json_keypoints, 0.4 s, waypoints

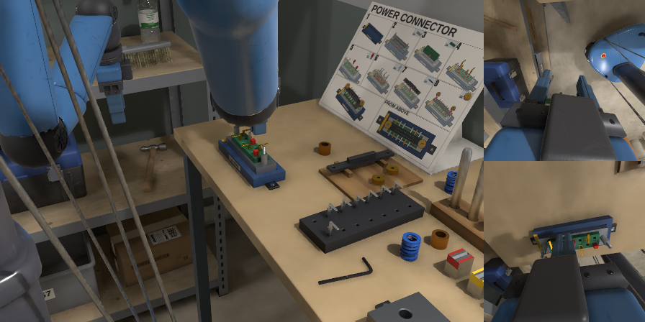R 512 131 75, -1 0 -100, -37 -93 1, 4. L 324 383 105, 9 6 -99, -56 -82 -10, 54. Base. Camera -201 -511 545, 62 60 -50, 69 -72 -2
{"right": {"points": [512.7, 131.0, 195.3, 516.5, 141.6, 75.3, 507.7, 119.5, 75.4]}, "left": {"points": [312.8, 375.6, 224.6, 302.9, 352.6, 101.6, 344.2, 413.2, 109.0]}, "base": [0.0, 0.0, 0.000]}

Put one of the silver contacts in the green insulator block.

{"right": {"points": [512.5, 130.1, 183.8, 516.8, 141.9, 63.8, 507.2, 117.7, 63.9]}, "left": {"points": [312.9, 375.5, 224.6, 303.0, 352.6, 101.6, 344.3, 413.1, 109.0]}, "base": [-0.1, 0.0, 0.000]}
